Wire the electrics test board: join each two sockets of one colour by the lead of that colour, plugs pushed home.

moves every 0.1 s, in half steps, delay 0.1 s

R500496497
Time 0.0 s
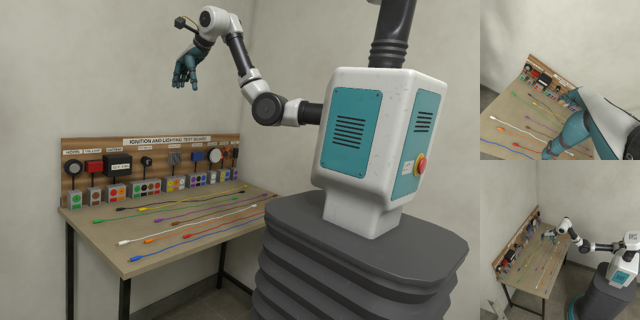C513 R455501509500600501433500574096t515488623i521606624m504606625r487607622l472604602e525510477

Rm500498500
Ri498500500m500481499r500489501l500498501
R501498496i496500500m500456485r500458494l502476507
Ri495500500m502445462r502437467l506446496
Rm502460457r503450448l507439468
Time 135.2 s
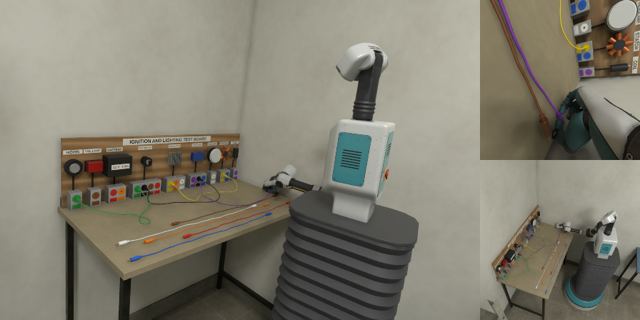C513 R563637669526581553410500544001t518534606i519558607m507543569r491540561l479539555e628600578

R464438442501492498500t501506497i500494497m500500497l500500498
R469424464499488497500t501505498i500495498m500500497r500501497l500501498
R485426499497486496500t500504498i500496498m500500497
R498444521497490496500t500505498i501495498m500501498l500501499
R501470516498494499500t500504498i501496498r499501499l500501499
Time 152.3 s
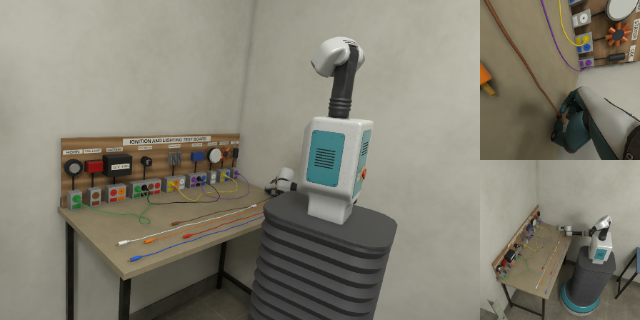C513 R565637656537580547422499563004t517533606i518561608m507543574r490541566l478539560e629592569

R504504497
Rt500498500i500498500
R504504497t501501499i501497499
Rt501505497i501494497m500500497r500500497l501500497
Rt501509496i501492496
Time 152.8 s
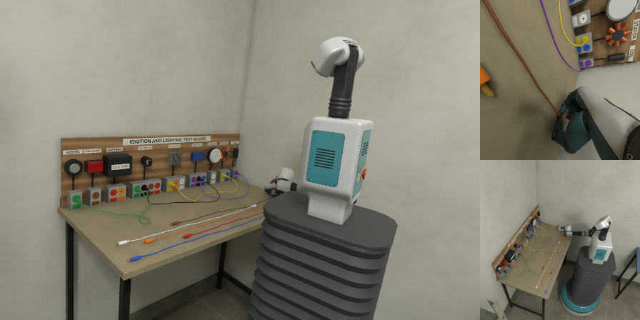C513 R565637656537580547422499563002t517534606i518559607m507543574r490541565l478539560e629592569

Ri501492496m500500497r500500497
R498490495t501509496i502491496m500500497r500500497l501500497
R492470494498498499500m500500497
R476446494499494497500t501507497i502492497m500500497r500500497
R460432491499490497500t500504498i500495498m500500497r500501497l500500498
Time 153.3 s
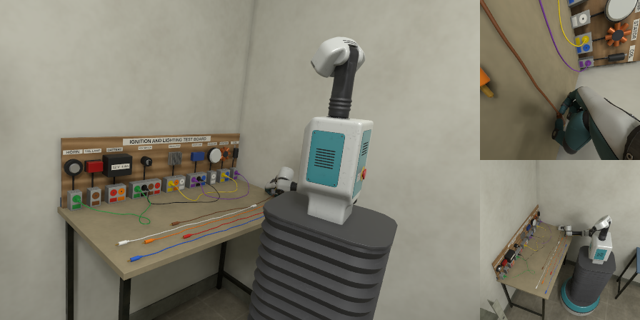C513 R565634655537580546422500562001t518535606i519558607m507543568r490540561l479539555e629590571

R449432490498488499500i500496498m500500497l500500498
R447440489496486498500m500500497r500501498l500501498
R460458491497490496500r499501498
R480478494m500501498l500501499
R495492497500498500500
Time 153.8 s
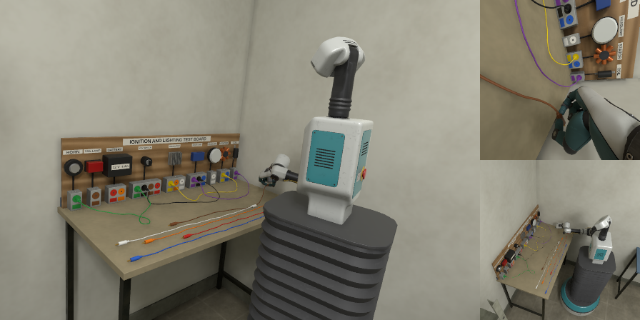C513 R554621653534581548417503555002t517534606i519558608m507544564r490542557l479540552e624591574

hold
Rt501504499r500501499l500501499
hold
hold
R498498499
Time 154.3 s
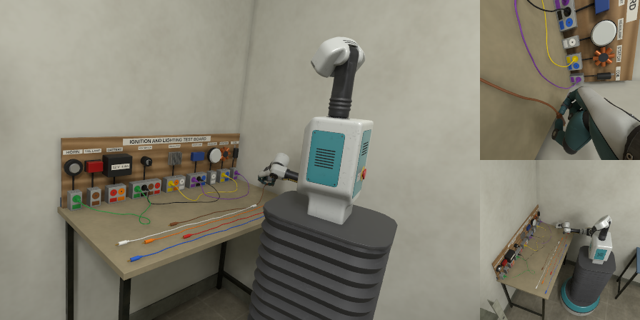C513 R553621653534581549416503554002t518534606i519558608m507544563r490543556l478541551e623591574

hold
R498498499
hold
hold
B502502504
B510509515
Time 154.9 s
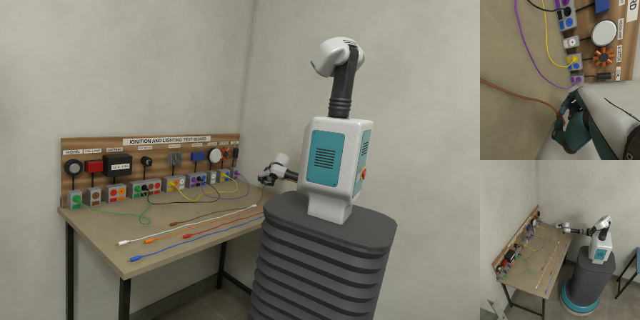C513 R553621654534581549416503554002t518534606i519558608m507544563r490543556l478541551e622591574

B520519532
B530529548
B537536560
B541541567
B543544570
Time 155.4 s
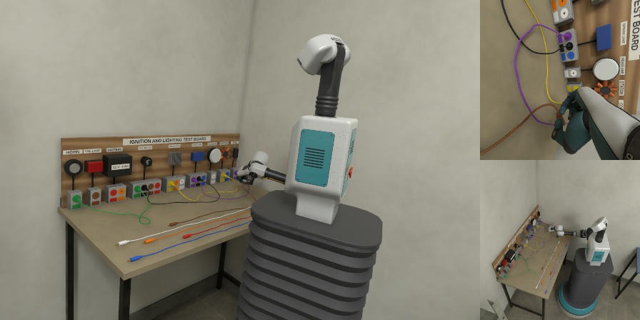C513 R509621643526581553409503541002t518534606i519558608m507544563r490543556l478541551e584592574

R504496498 B542543568
B538538563
B531531552
B522522538
B512512521
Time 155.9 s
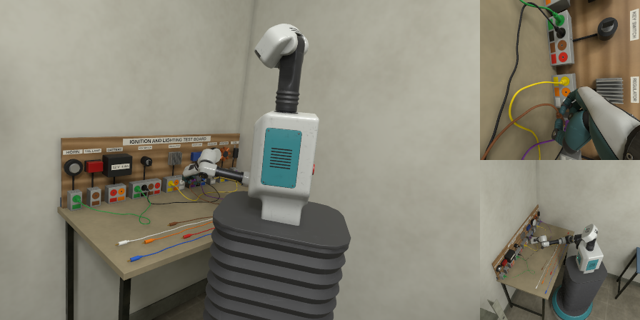C513 R451621617515580558402503521002t518534606i519558608m507544563r490543556l478541551e546591569

hold
hold
hold
hold
hold
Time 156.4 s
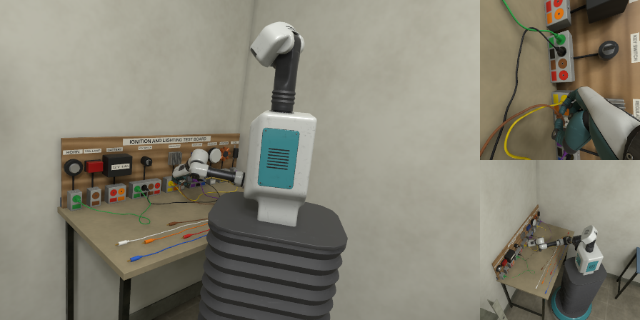C513 R444621613512581558402503517002t518534606i519558608m507545563r490543556l478541551e538591567

hold
hold
hold
hold
R494496490501490504500
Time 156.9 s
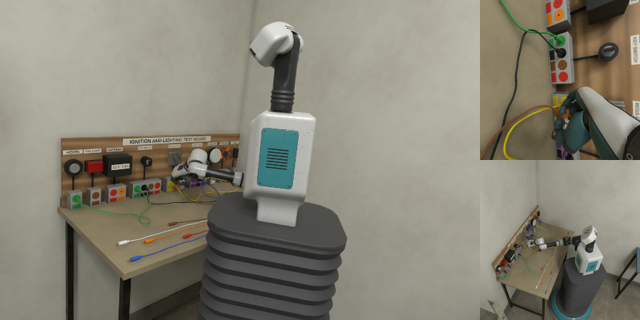C513 R443621612512581558402503517002t518534606i519558608m507545563r490543556l478541551e538591566

R485494482501480510500
R478494477500472513500
R475494477500468516500
R474494475499464517500
R471496475499464517500t500504498
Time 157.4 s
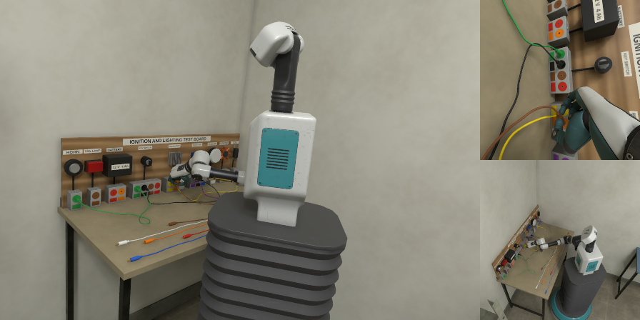C513 R438621608493581559400493497002t518534606i519558608m507545563r490543556l478541551e544587570

R471496475497464515500t500505497i501495497
R469498476496464517500t500504498
R469498476494464515500
R469498479493464514500i500496498
R470498480493466511500
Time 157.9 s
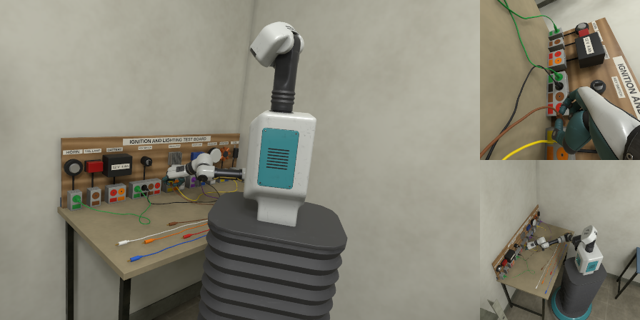C513 R429621602464580549408480466002t518534606i519558608m507545563r490543556l478541551e546582573

R472498482494470508500
R473500483492474506500
R474500485494476505500
R477502488493476504500
R477502488493476504500
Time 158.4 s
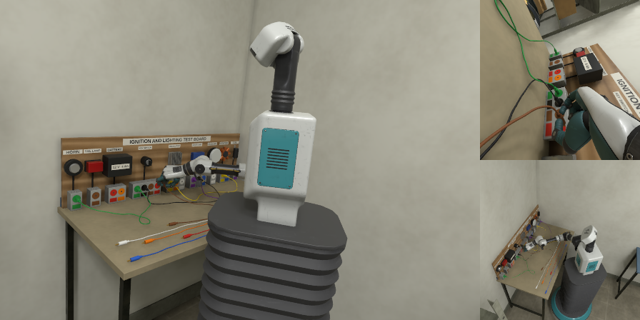C513 R421621598449579534420471447002t518534606i518558608m507545563r490543556l478541551e540581576

R478504490492478506500
R481506490492480509500
R484506490492482512500
R484506493493484514500
R485512497495488509500
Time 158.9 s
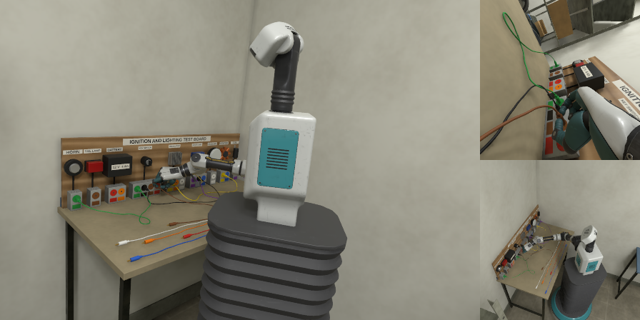C513 R416623596438576519433462436002t518534606i518558608m507545563r490543556l478541551e533580576

R487514500498492507500
R492508499498496504500
hold
hold
hold
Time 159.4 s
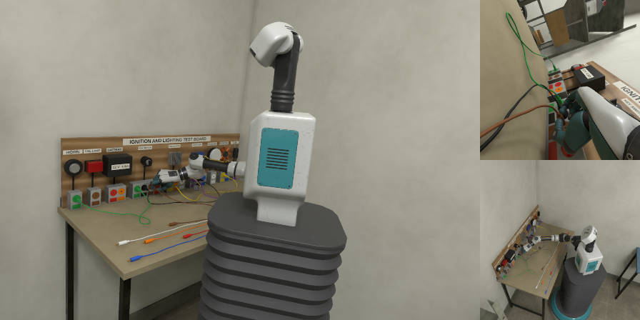C513 R413626596434574514438458434002t518534606i518558608m507545563r490543556l478541551e529582575

hold
R499496498
R496496501
R493496504
R494498505
R494496505
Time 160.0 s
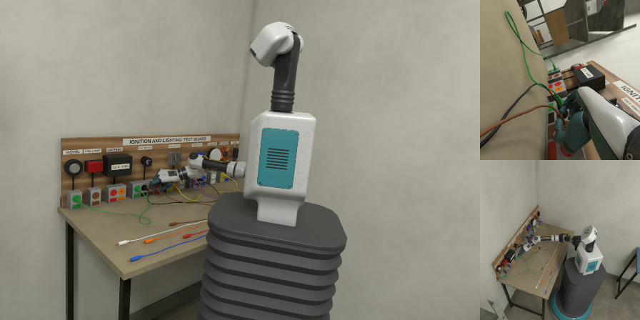C513 R412626597434574514438458434002t518534606i518558608m507545563r490543556l478541551e527583574

R494496505
hold
hold
hold
R498496501501500502500t500505498i501495497
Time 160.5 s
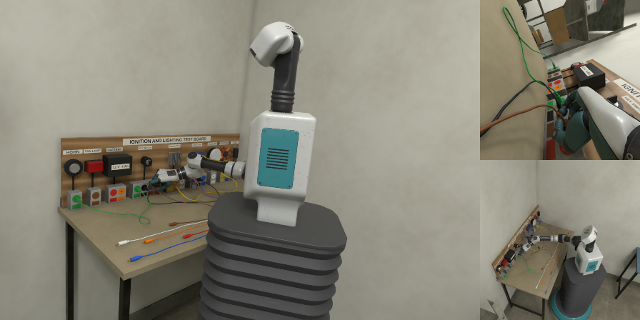C513 R411626598434574514438458434002t518534606i518558608m507545563r490543556l478541551e526583574

R498496504t501508496i502492495m500500501r500500501l500500501
R497496505503496503500t501511494i502489493
R495496507505492503500t501514493i503487492m500501500
Rt501517491i503485491r500501499l501500499
Rt502519489i504483489
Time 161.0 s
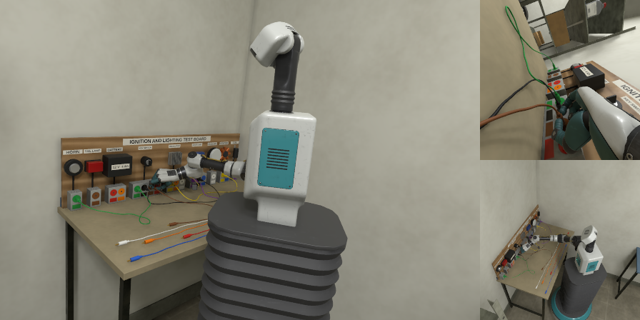C513 R410626599432572513442458431002t518534606i518558607m507545563r490543557l478541552e524582574

Rt501521487i504481487
R498496501500500500500t502523485i505479485
hold
hold
R497496505503494503500
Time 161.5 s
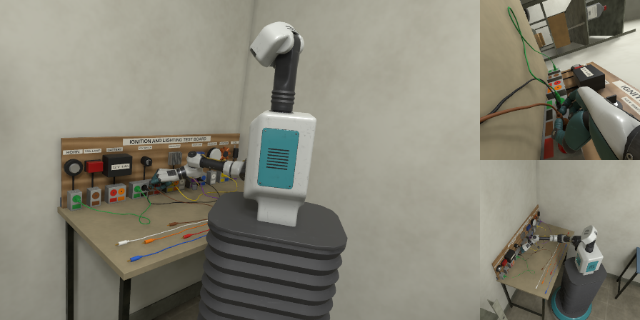C513 R410626599432572513442458430002t519535606i518558607m507545563r490543556l478541551e524582574

R494496508504490505500
R491496511504488505500
R489496512505490503500
R487498513505492503500
R489498512504494502500
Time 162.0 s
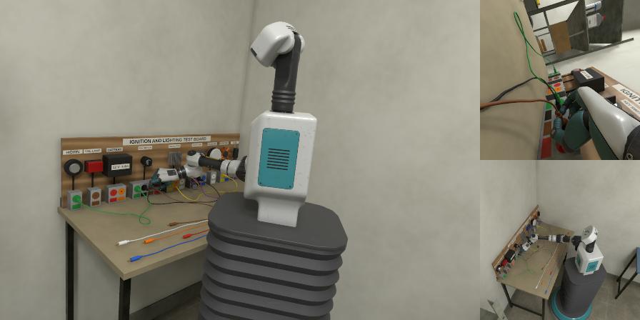C513 R409626600429570509450458424001t521535607i519558607m507545563r490543556l478541551e517581574

R492496509501496502500
hold
hold
Rt497521485
hold
R497494505499508496500t498511494i503488494
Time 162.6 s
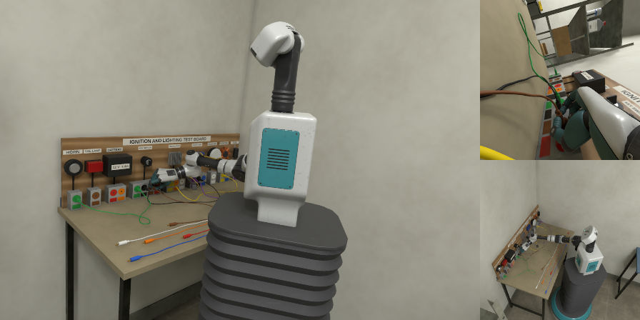C513 R408626600428569507452458423001t522536606i518558607m507545563r490543556l478541551e515581573

R502496499495522491500t501500500i500499500
R505496493494526492500t499498500i498502500
R505496491t500495502i495504500
R502494493t500496500i498504499
R500494494500500500500
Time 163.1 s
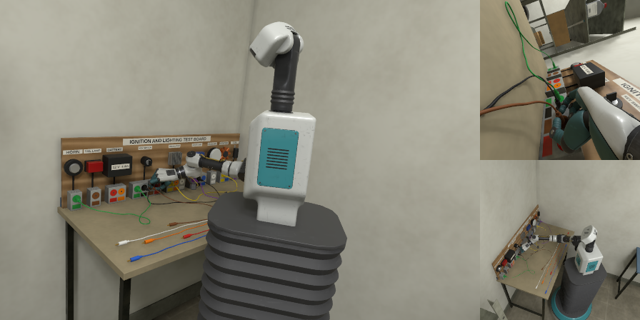C513 R409626600432572514441458431006t523532607i519561607m507545563r490543556l478541551e522583574

Rt498498499i499502500m500499504r500498503l500500502
Rt496499500m500500506r500499503l500499503
Rt496499500m500500506r500498506l501498506
R502496499i500501501m500500505r500499503l500499504
R512490493500498500500m500499504
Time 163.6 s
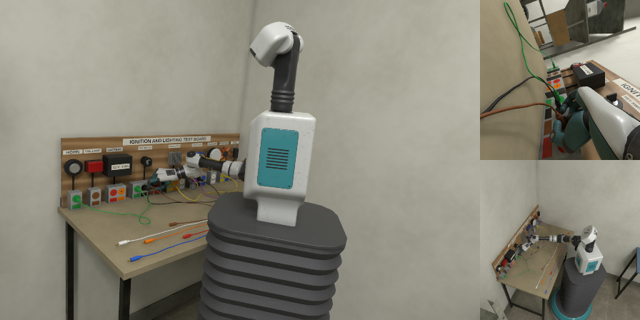C513 R409626600432572514441458431009t519530606i518564607m507545569r490541561l479540555e523583574

R532478479503492500500t499500500m500499504r500500502l500500502
R544472463504484499500
R548472449506472495500r500500502
R543478443509466492500r500500502l501500502
R539484438509462492500r500500502
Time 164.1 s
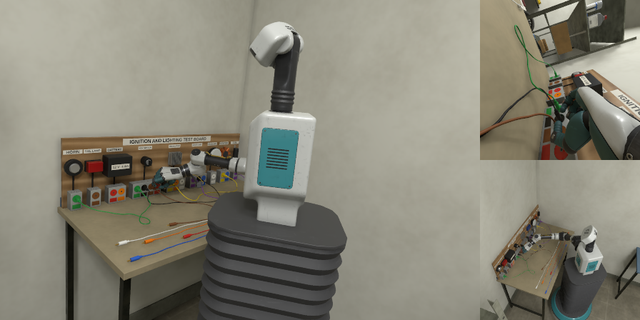C513 R417621592433573507450462422009t518530606i518564608m507544574r490541563l478540558e533576579

R537490438510462494500
R538494437510462494500r500499501
R537496438512462495500r500499501
R535498436510462497500
R534498438510462497500
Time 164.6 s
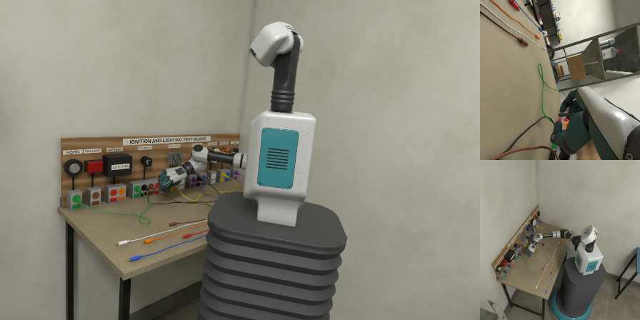C513 R427620576436577493477472407009t518530606i518564608m507544574r490540566l479540560e536574581

R533500436510462497500
R533502436512460498500
R533504436511462501500
R533504436511462501500
R533504436511462501500
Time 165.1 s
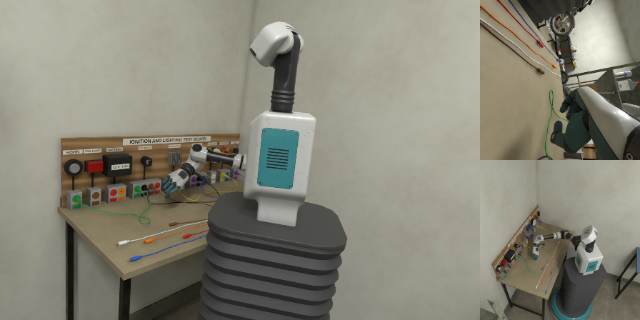C513 R436622560441579480509482402009t518530606i518564608m507544574r490540566l479540560e536577579

R531506437511462501500
R529508439511462501500
R528510437511462504500
R528512437511462504500
R529516439511464504500
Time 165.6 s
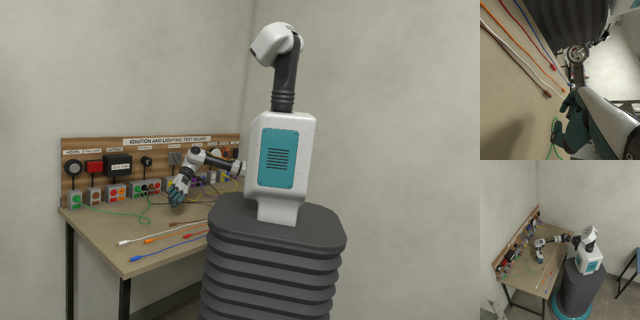C513 R444624544448580469541492409009t518530606i518564608m507544574r490540566l479540560e533587571

R528518443508466504500
R521522451507470505500
R516524463505478503500
R511520475504486502500
R505510488
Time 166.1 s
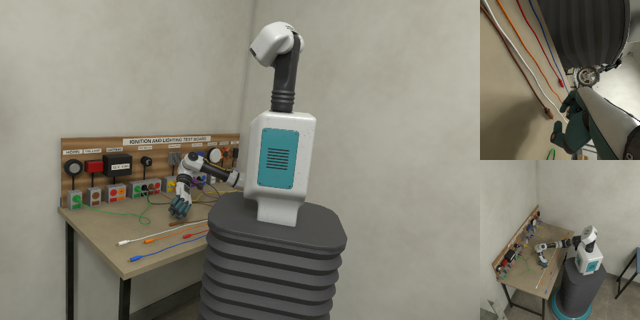C513 R449630532454580462563500422009t518530606i518564608m507544574r490540566l479540560e531597560

hold
hold
R500514500
R499528498500498500500
R500532497
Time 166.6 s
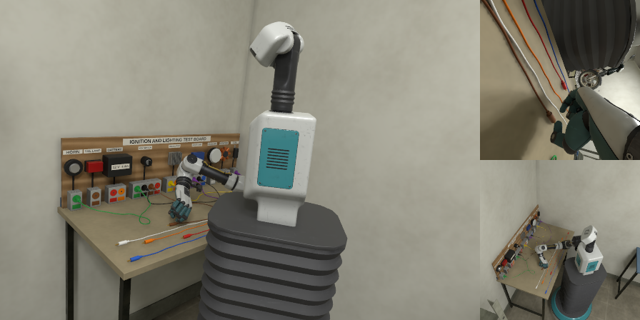C513 R450633531454580462564500423009t518530606i518564608m507544574r490540566l479540560e531599557

R499524498t499505500i500495500
R500514500
R502506499t500504500i500495500
R500504500i501495500
Rt501500500
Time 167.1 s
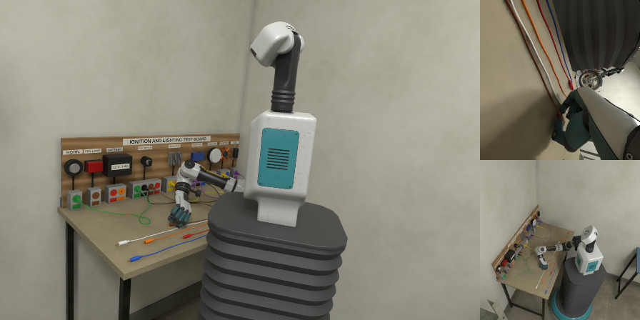C513 R450637531455580461565500424003t517534606i518561608m507544574r490540566l479540560e530600555

R498502501t500499499i500498499
Rt501504497i501494497m500500498r500501498l500500498
Rt501508496i502490496m500500497r500500497
Rt502509496i502490496m500500497r500500497l501500497
Rm500500497r500500497
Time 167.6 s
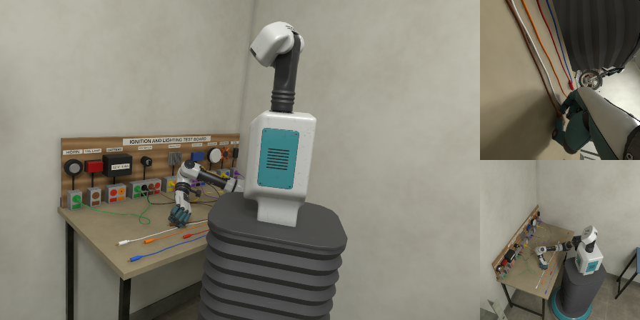C513 R450638531455580461565500424002t517535605i518559607m507544572r490540564l479540558e530600555

R493490501500504500500t501509496m500500497r500500497l501500498
R480468504502512499500m500500497r500500497l500500498
R461450504502522499500t501508496i501492496m500500497r500500497l500500498
R445448507500530500500t500505498i500495498m500500497l500500498
R435454507500536500500t500504498m500500497r500501497l500501498
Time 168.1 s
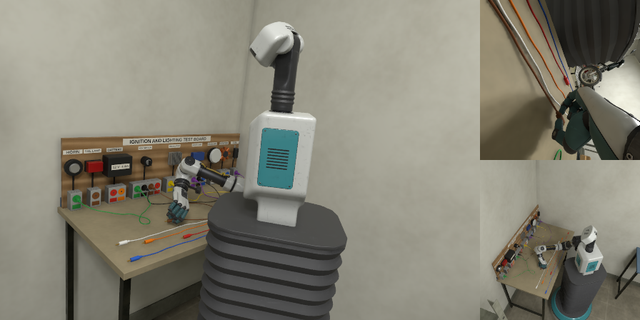C513 R444631532452581467557500418002t518534606i519558607m507544567r490540559l479540554e528598558

R431464508500538500500m500500497l500501498
R430470507501538502500m500501498l500501498
R430476509503540500500i501496498m500501498r499501499
R430480509502540499500i501495498l500501499
R430484509500540500500t501506497i501494497r499501499
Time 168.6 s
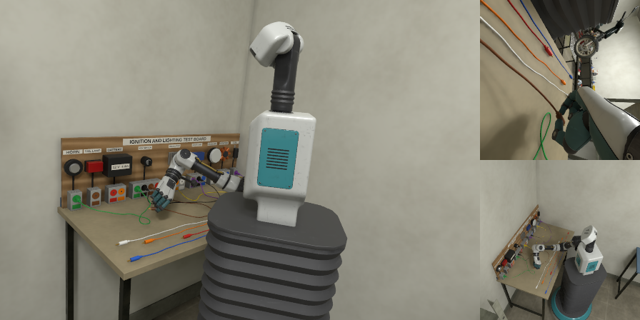C513 R428624535444581483530500404002t517534606i518558608m507545563r490541557l479541552e521599554

R428488508500538500500t501507496r500502499
R430490509500538500500t501508496i501493496
R430492509502538499500t501509495i502492495
R430492509502538499500t501510495i502491495
R428494508500540500500
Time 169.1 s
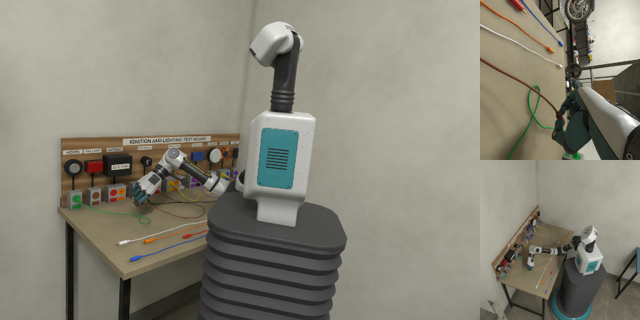C513 R408622539443582504492500400002t517534606i519558608m507545563r490543556l478542551e506602542

R428496511501540502500
R428496511503540500500
R427496512502538499500
R425500510500538500500
R425502513500540500500
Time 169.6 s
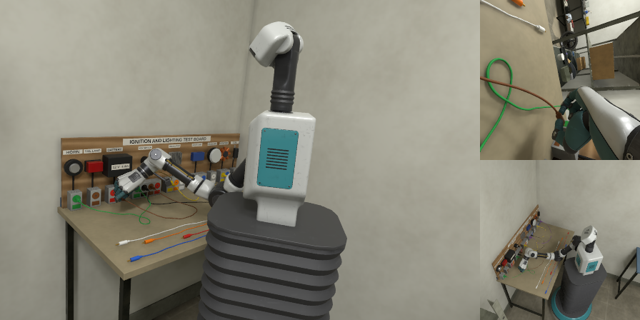C513 R389622543449583523459500409002t517534606i519558608m507545563r490543556l478542551e491599530

R426506515502538499500
R428508516503536500500
R438512516501528502500
R453516513501520502500
R473514512501512502500
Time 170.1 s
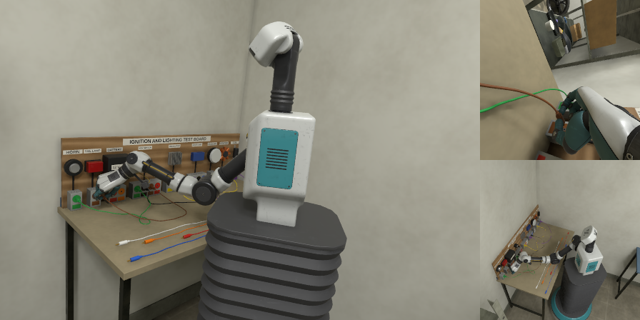C513 R371625548458583536435500424002t517534606i519558608m507545563r490543556l478542551e478591524

hold
R500498500t502509496i501492496
Rt501505497i500495497
Rt501504498i500496498
hold
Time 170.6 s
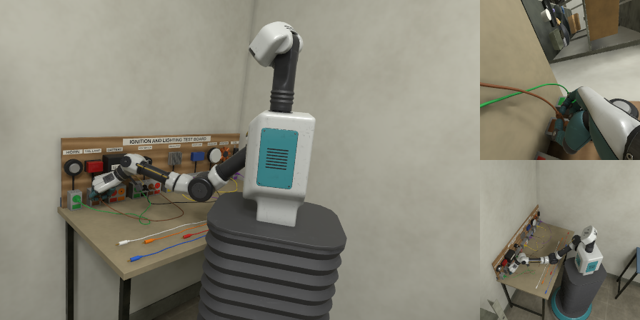C513 R368627549459583538432500427002t518534606i518558608m507545563r490543556l478542551e477590523

hold
R498496501
R494494502
R494494505
R494496505
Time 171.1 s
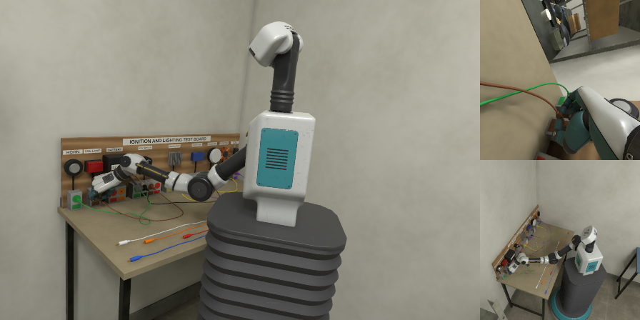C513 R367626550459583538432500427003t518534606i518558608m507545563r490543556l478542551e476589524

R494496505
R494494505
R497496503
Rt500505498
Rt500506497i501495497
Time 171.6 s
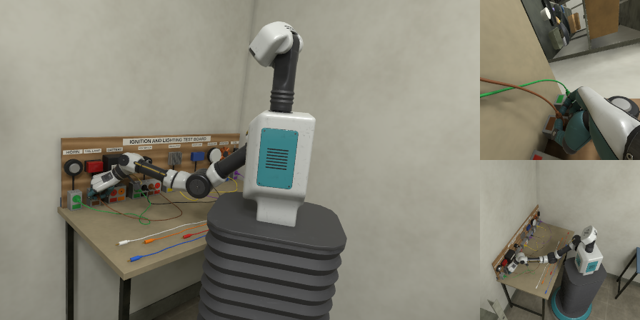C513 R366626551459583538432500427003t519534606i518558608m507545563r490543556l478542551e474587524

Rt500507497i501494497
Rt500508496i502493496
R501496502t500513493i502489494m500500501r500500501
R500496506503500503500t502520488i504482489l500500501
R499494508505496503500t502524485i505479486
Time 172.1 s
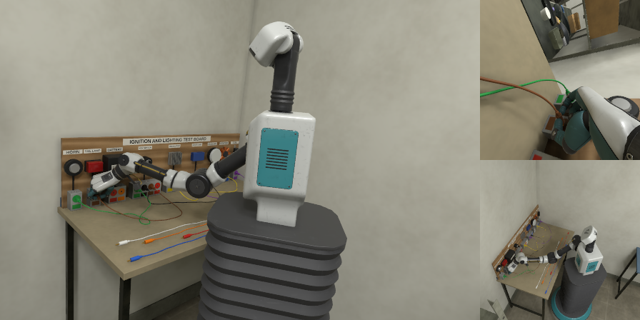C513 R366626551459583538432500427002t519534606i518557607m507545563r490543556l478542551e475587525

R496494511505492503500t502524484i505479485
R495494512503492503500m500500499r500500499l500500499
R496494511
R498494507501498502500t501524483
hold
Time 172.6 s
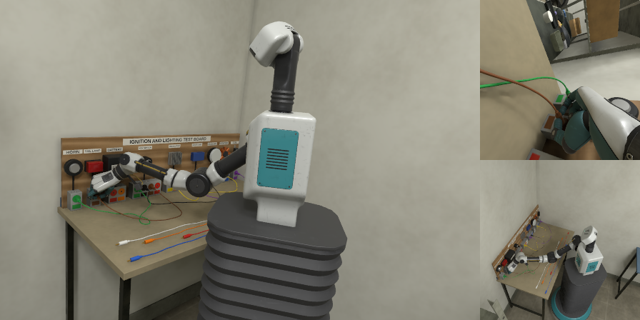C513 R365626552455581538435500424002t520534607i519557607m507545563r490543556l478542551e474587526

hold
R496492511500494500500
R494490515500490500500
R493490516501488502500
R492492515501488502500
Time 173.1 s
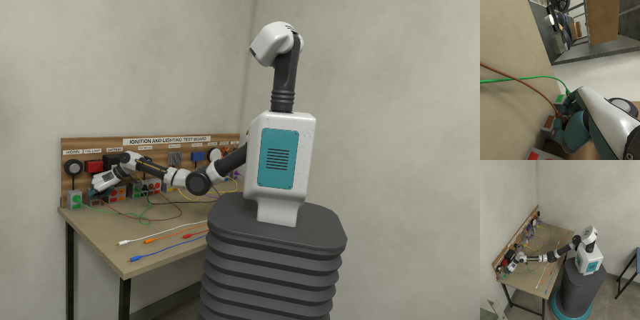C513 R365626553454581535439500420001t522535606i518558607m507545563r490543556l478542551e473585528

R492492515501490502500
R490490516501492502500
R492492515t497522485
hold
Rt498522485i505478485
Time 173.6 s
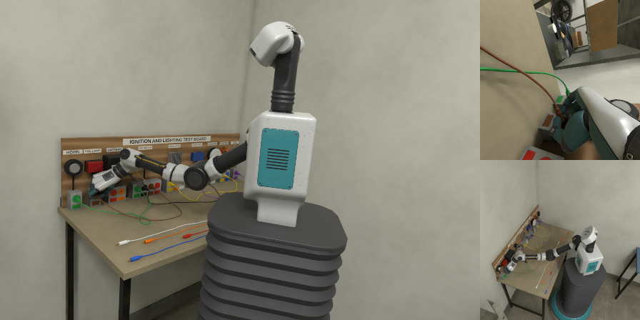C513 R364626553451582531446500416000t523536606i518558607m507545563r490543556l478542551e471582530

hold
hold
R498494507
R500496500t498517489i504483489
Rt499506497i501493497
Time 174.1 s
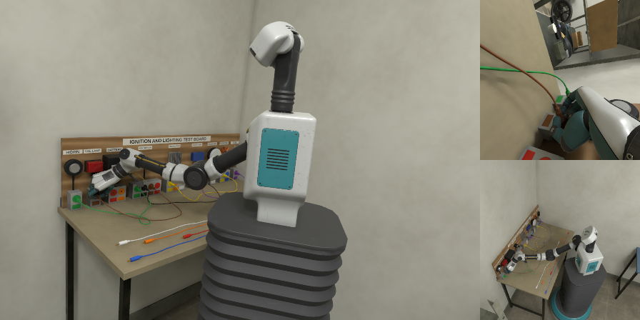C513 R364626553451581532445500416000t524537606i518558607m507545563r490543556l478542551e472582530

R500496500t500499500i500501500
Rt500497500i500503500
Rt500495501i499504500
Ri500503500
Rt500498500
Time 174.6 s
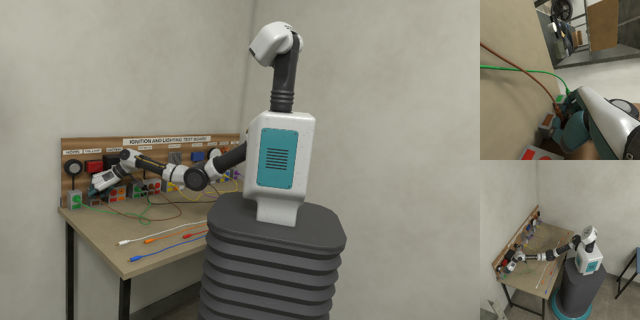C513 R363626554451581532445500416006t524533606i518561607m507545563r490543556l478542551e471582530

Rt497499500i500501500m500499505r500498504l501498504
R503496495t496499500m500499506r500499504l500499503
R508498491497506497500t495499500m500500506r500498507l501498505
R514498486496512493500m499500506l500500503
R517500480495516491500t498500500m499500505r500499505l500500503
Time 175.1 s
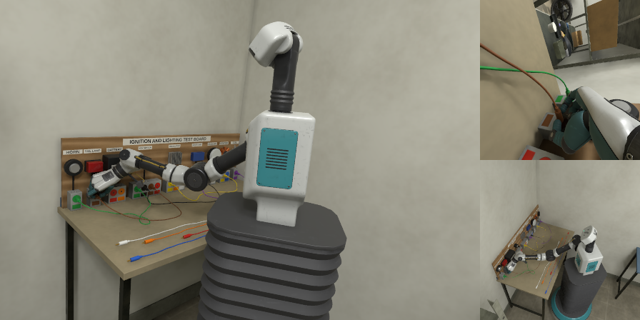C513 R364626553453582532443500418008t519531606i518563608m507544569r490541562l478540555e472584529

R519500479495516494500t499500500m500499504r500500502l500500502
R519498482495516494500m500500502r500500502
R517498483495516494500l501499502
R509496489496512495500l501500501
Rl501500501
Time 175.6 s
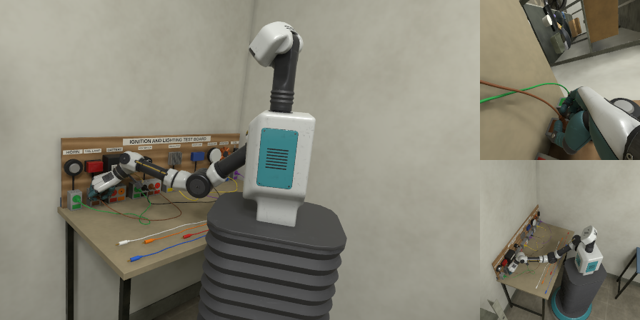C513 R369627549463586534432500427008t518531606i518563608m506544574r490540566l479539559e475588524

R502496499l500500501
hold
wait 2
R502494496t499505500i500495500
R500492494
R500492494500498500500i501495500
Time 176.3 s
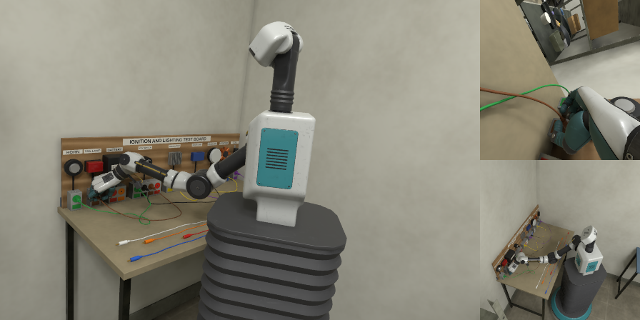C513 R369627549464587534431500427004t517533606i518561608m506544574r490540566l479539560e475588524

Rt500502500i500495500
Ri500495500
Rt500498500i500495500
R503498500
R503500500t501503498i501496497r500500499l500500499
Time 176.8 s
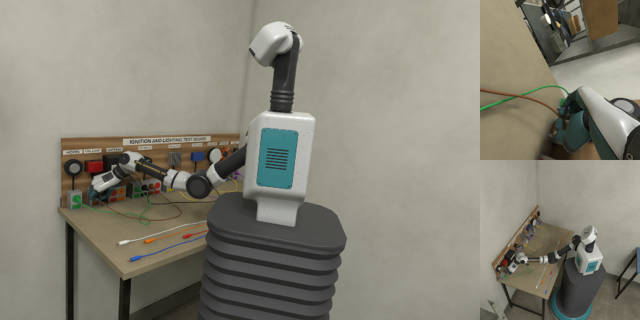C513 R369627548463587534432500427000t517536606i519555608m506544574r490540566l479539560e475588524

R500500503t501506498i501496497m500500498r500500498l500500498
R498498504i501496498m500500497r500500497l501500497
R497494505i501495498m500500497r500500497
R494494508t500506498m500500497l500501498
R492494509t500506497i501494496r500501498
